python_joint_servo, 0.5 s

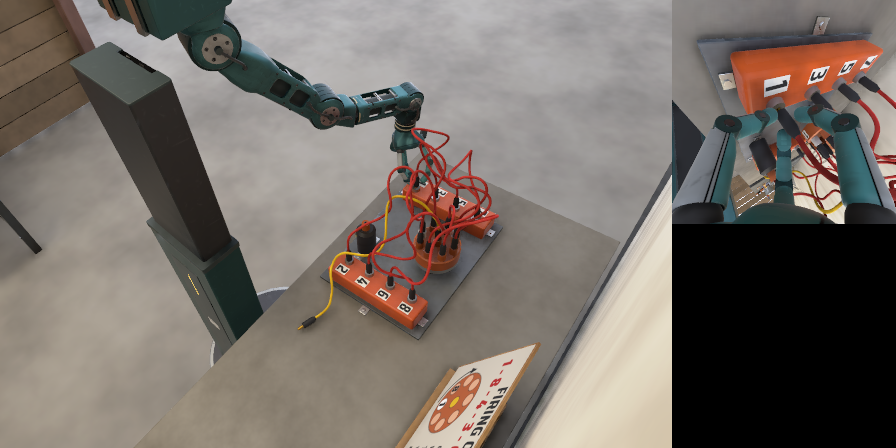R joints 20 34 47 0 -86 95, 465 -241 93, -34 -55 -76, -28 -72 64, 22, tips 0 -18 153, 20 11 152, -15 9 149. Torso joints 839. Base. Camera -409 -846 1180, 43 48 -77, 68 -73 -8
arm.servo_j([0.355, 0.594, 0.817, 0.009, -1.502, 1.659])
arm.gripper.move(0.022)
arm.move_thumb(0.000, -0.018, 0.153)
arm.move_index(0.020, 0.011, 0.152)
arm.move_middle(-0.015, 0.009, 0.149)
torso.move(0.839)
base.move(0.000, 0.000, 0.000)

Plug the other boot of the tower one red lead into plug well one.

arm.servo_j([0.350, 0.549, 0.960, 0.002, -1.519, 1.762])
arm.gripper.move(0.020)
arm.move_thumb(0.000, -0.021, 0.153)
arm.move_index(0.016, 0.009, 0.152)
arm.move_middle(-0.013, 0.007, 0.150)
